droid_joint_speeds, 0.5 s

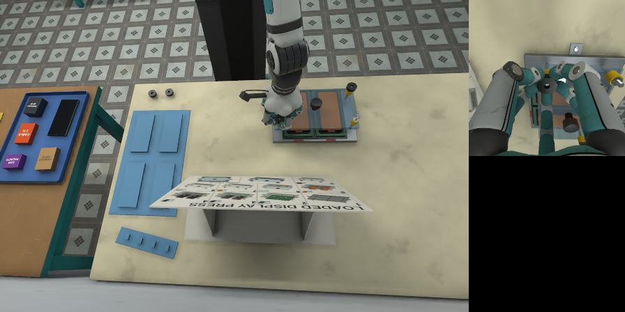R joints -20 39 110 0 32 -108, 528 170 81, 0 0 -100, -61 79 0, 23, tips 0 -19 146, 19 -7 146, 12 15 146, -12 16 146, -19 -6 146. Torso joints 780. Base. Camera 930 110 739, -39 -10 -92, -3 99 -10

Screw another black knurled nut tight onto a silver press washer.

[0.00, 0.00, 0.00, 0.00, 0.00, 2.00, 0.95, 0.000, 0.000, 0.000, 0.000, 0.000, 0.000, 0.000, 0.000, 0.000, 0.000, 0.000, 0.000, 0.000, 0.000, 0.000, 0.000, 0.000, 0.000, 0.000]
